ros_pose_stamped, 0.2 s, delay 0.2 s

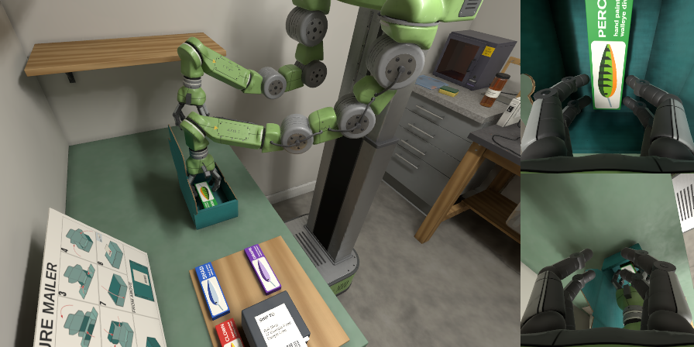R 522 -214 1026, 14 0 -99, -86 50 -12, 40, tips 18 -28 147, 18 28 147, -18 28 146, -18 -28 146. L 542 -55 859, 0 0 -100, 100 -3 0, 51, tips 19 34 146, 18 -33 146, -18 -33 146, -18 34 146. Base. Camera 715 693 1550, -37 -68 -64, -89 44 4
right_pose: {position: {x: 0.5216, y: -0.2139, z: 1.0259}, orientation: {x: -0.496, y: 0.865, z: -0.034, w: 0.059}}
right_gripper: {position: 0.0396}
right_thumb: {thumb_x: 0.0184, thumb_y: -0.0278, thumb_z: 0.1467}
right_index: {index_x: 0.0184, index_y: 0.0278, index_z: 0.1466}
right_middle: {middle_x: -0.0184, middle_y: 0.0277, middle_z: 0.1462}
right_ring: {ring_x: -0.0184, ring_y: -0.0276, ring_z: 0.1464}
left_pose: {position: {x: 0.5420, y: -0.0549, z: 0.8586}, orientation: {x: -0.716, y: -0.698, z: 0.000, w: 0.001}}
left_gripper: {position: 0.0513}
left_thumb: {thumb_x: 0.0186, thumb_y: 0.0338, thumb_z: 0.1460}
left_index: {index_x: 0.0184, index_y: -0.0335, index_z: 0.1463}
left_middle: {middle_x: -0.0184, middle_y: -0.0334, middle_z: 0.1462}
left_ring: {ring_x: -0.0184, ring_y: 0.0337, ring_z: 0.1462}
base: {forward: 0.0000, left: 0.0000, turn_left: 0.000}

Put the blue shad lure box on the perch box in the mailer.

right_pose: {position: {x: 0.5216, y: -0.2138, z: 1.0258}, orientation: {x: -0.496, y: 0.865, z: -0.034, w: 0.059}}
right_gripper: {position: 0.0401}
right_index: {index_x: 0.0184, index_y: 0.0278, index_z: 0.1460}
right_middle: {middle_x: -0.0184, middle_y: 0.0278, middle_z: 0.1462}
right_ring: {ring_x: -0.0184, ring_y: -0.0273, ring_z: 0.1463}
left_pose: {position: {x: 0.5405, y: -0.0480, z: 0.9131}, orientation: {x: -0.716, y: -0.698, z: 0.000, w: 0.001}}
left_gripper: {position: 0.0527}
left_thumb: {thumb_x: 0.0186, thumb_y: 0.0343, thumb_z: 0.1460}
left_index: {index_x: 0.0184, index_y: -0.0346, index_z: 0.1463}
left_middle: {middle_x: -0.0184, middle_y: -0.0344, middle_z: 0.1462}
left_ring: {ring_x: -0.0184, ring_y: 0.0341, ring_z: 0.1463}
base: {forward: 0.0001, left: 0.0000, turn_left: 0.000}
